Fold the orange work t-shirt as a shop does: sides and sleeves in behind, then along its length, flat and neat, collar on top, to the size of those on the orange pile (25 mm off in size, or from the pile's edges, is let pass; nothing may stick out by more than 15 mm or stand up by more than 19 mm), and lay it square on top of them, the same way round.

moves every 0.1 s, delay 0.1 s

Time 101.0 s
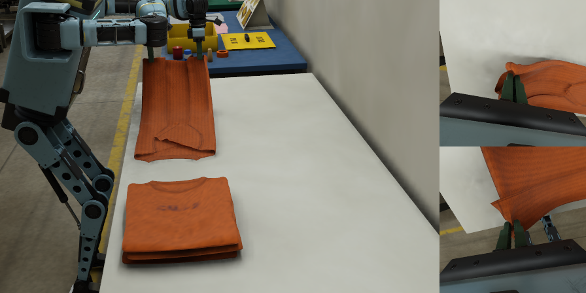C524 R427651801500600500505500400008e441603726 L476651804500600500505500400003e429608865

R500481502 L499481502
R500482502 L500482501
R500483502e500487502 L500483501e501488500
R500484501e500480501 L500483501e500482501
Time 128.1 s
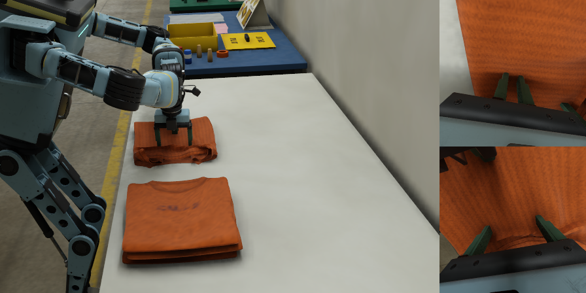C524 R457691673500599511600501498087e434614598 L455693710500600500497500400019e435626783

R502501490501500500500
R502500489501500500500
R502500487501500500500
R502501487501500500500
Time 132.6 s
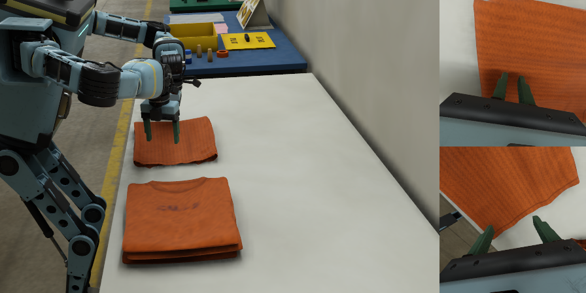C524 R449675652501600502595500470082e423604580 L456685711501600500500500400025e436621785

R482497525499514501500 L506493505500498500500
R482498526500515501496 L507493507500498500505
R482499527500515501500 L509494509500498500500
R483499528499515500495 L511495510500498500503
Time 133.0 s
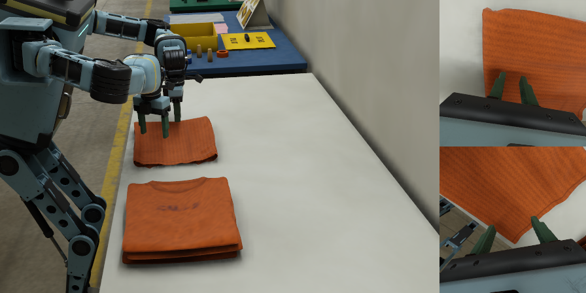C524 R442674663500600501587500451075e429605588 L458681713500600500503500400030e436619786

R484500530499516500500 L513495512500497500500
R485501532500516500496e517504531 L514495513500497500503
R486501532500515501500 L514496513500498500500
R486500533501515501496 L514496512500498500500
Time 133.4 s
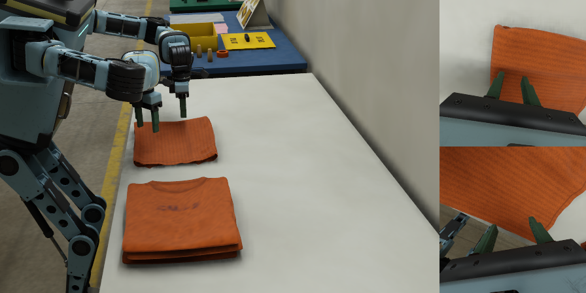C524 R435674676500600499573499432066e437608600 L463679718500600500507500400036e435618789

R487501534501516500500 L513497512500497500500
R488502534500515500496 L511498511500497500505
R489502534500515500500 L508499510
R490502533500514500496 L507499508500499499500
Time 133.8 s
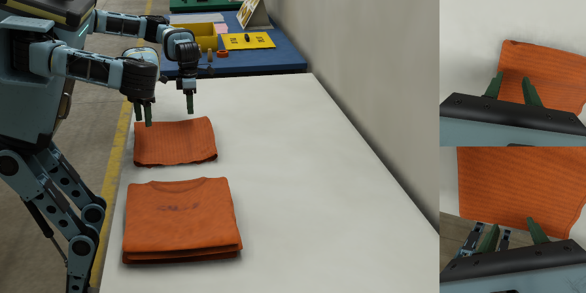C524 R430674690500600500556500417058e442611615 L469678722499600500510500401041e435617792

R491503531500514500500 L506500506500499499500
R493502529501513500497e502506531 L505501506500499500503
R494502527501512500500e501503527 L504502506500499500500
R495503525500511500500 L503503505500499500500
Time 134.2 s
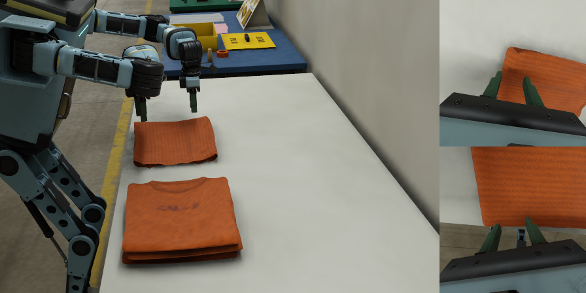C524 R427675704500600500537499407051e445615630 L472678726500600500512500401044e434617793

R496504523500510500500 L503503504500499500500
R497505520501508500500 L502504504500499500503
R498506518501507500500 L502503503
R498507517500506500497 L502503502
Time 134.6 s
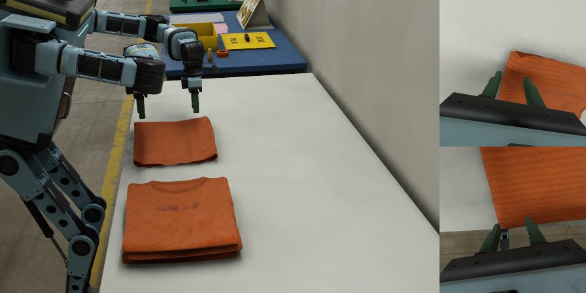C524 R425677714500600500523500403051e444617640 L473679728500600500513500401047e434617794

R499507515500505500500 L501503502
R499506512500504500500 L500503502
R499503507 L500502501500499500500
R500501502500501500500
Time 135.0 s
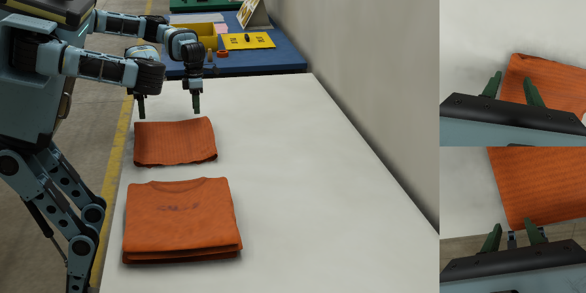C524 R425680721500600500515500401048e443620646 L473680728500600500513500401047e433617794

hold
hold
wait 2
R500502500499500500497 L500502501499500500500
R500504501498500500493 L500504502498500500494
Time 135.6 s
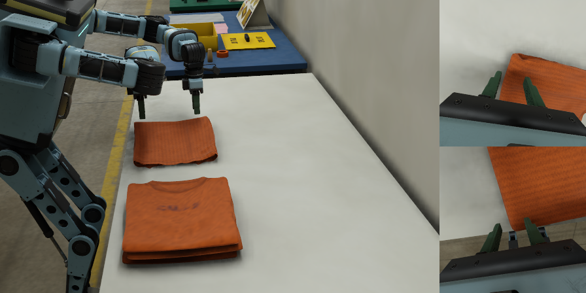C524 R425680721500600500514500401048e443620647 L473681728500600500514500401047e433618794

R500507501496500500500 L501507502496500500500
R501508501495500499495 L501508502495500499495
R501510501495500499500 L501509502495500499500
R500510500495500500497 L500510501495500500497e496504507
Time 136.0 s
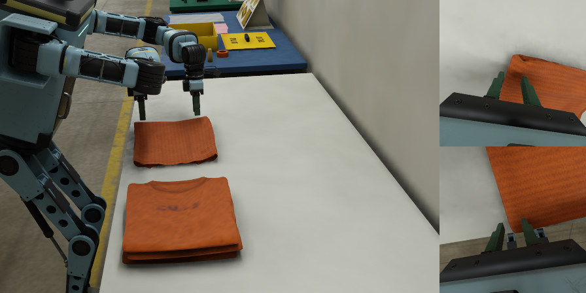C524 R425683721500600494514494401036e443621650 L474683729500600495514495401037e432620797

R500511499495500500500 L500511500495500500500
R500512500496500499500e498501509 L501511500496500499500
R500512500497500499500 L501511500497500499500
R500511500498500500500 L500512500497500500500
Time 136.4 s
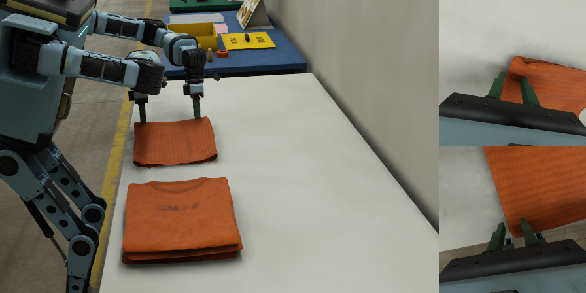C524 R425688721501599487514487402033e442622654 L474688729501599488514488402034e430622799

R500510499498500500500 L500511499
R500508499 L500508499499500500500
R500505500
R500502500 L500502500
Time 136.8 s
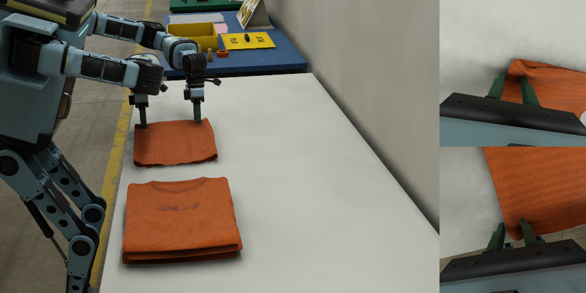C524 R425692721501599484514484402033e441624656 L474692729501599485514485402034e429625799

hold
hold
hold
R500501500500500500494 L500500500500500500494
R500501501500500500490 L500500501500500500489
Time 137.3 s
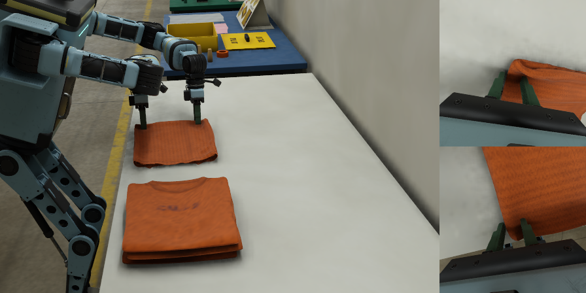C524 R425692721501599484514484402033e441624656 L474693729501599485514485402034e429625799

L500500502
R500500502500500500495 L500500502500500500496
hold
R500501502500500500495 L499500502500500500495
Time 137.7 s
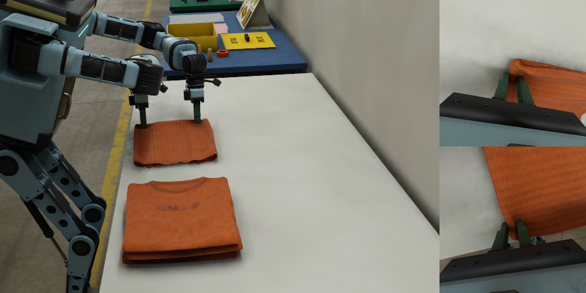C524 R425692722501599484514484402019e441624656 L474693730501599485514485402019e429625800

R499501502
R499501502500500501495 L500501502500500500495
R500501502 L500501502
R500501502500500500496 L500501502500500500497
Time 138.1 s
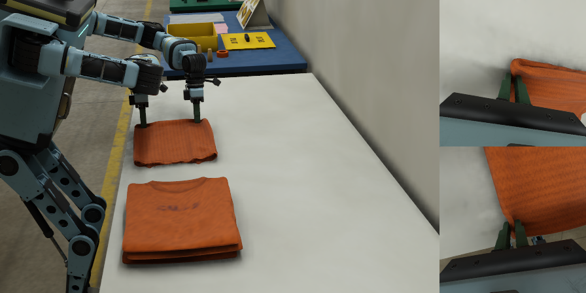C524 R425692722500599484514484402011e440624657 L474693730501599484514484402010e428625800

hold
R499501502 L500501502
L500501502
R500501502 L500501502
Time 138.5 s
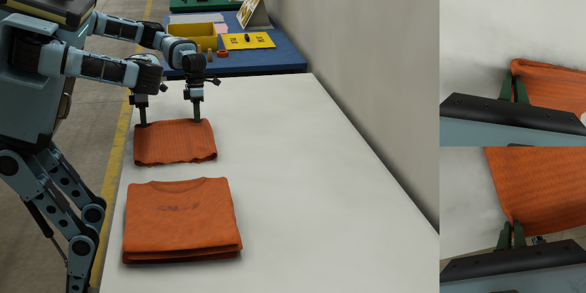C524 R425692723501599484514484402007e440624658 L474692731501599484513484402007e428625801

hold
L500501501
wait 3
R500497501 L500497500
R500493500501500500500 L500493500
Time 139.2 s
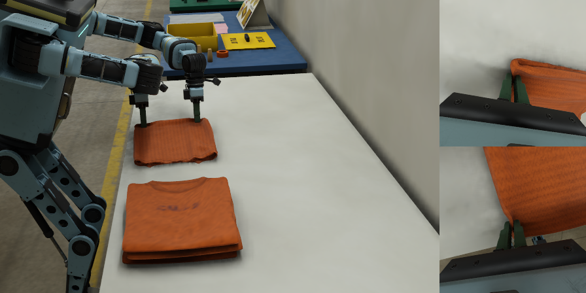C524 R425692723501599484514484402007e440624658 L473692731501599484513484402007e428625801

R500490500 L500489500
R500488499 L500488499
R500487499 L500488499
R500487499 L500487499
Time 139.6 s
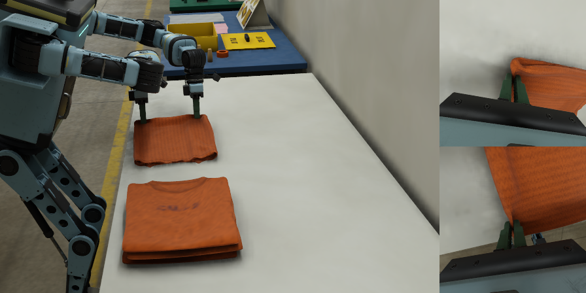C524 R425687723501599484514484402007e441622657 L473688731501599484514484402007e428623802

R500486500 L501485499
R500485500 L501485499501499500500
R500484499500499500500 L500485499
R500484499e503489498 L499484498e503489500
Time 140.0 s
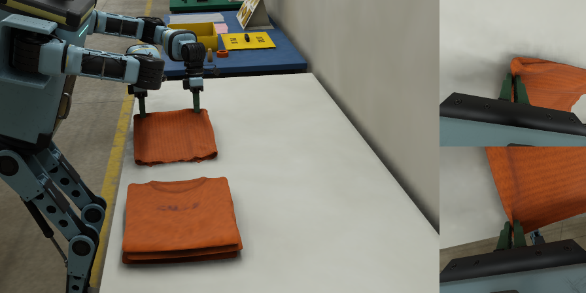C524 R425681723501599485514485402007e442620657 L474682731501599485514485402007e429621802

R501483500e503488498 L500482499
R500482500500500501500e503490498 L500482499
R500482499e503491498 L500482499500500501500
R501481499501500500500 L500481499
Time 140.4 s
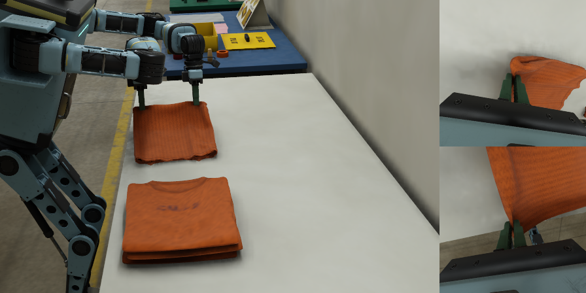C524 R425673723501599485515485402007e443615656 L474674730501599485514485402007e430616802

R501480500 L501479499
R500479500 L501479499501500500500
R500479500 L501479499
R501479500501500500500 L500479499501500500500
